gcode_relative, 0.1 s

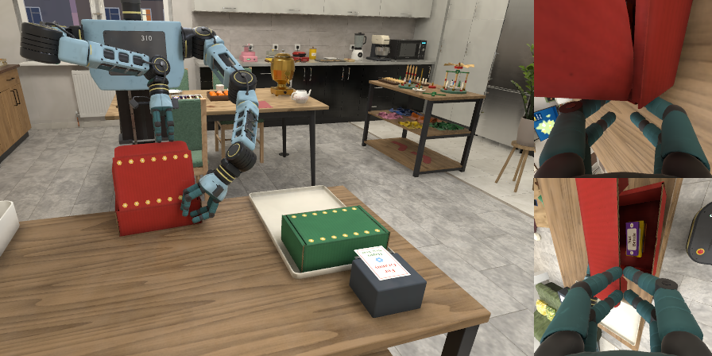R 382 47 1036, 48 -1 -88, -88 -1 -48, 0, tips 19 -8 131, 19 8 131, -19 8 131, -19 -8 131. L 555 85 859, 0 -71 -71, 0 71 -71, 19, tips 19 18 131, 19 -18 131, -19 -18 131, -19 18 131. Base. Camera 1488 -33 1371, -86 33 -40, 35 94 2

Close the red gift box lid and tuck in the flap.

T1 G91 G1 X-0.9 Y-0.3 Z-10.1 A-0.1 B-1.1 C0.0 S0.0
T2 G91 G1 X0.0 Y0.0 Z0.0 A0.0 B0.0 C0.0 S19.9
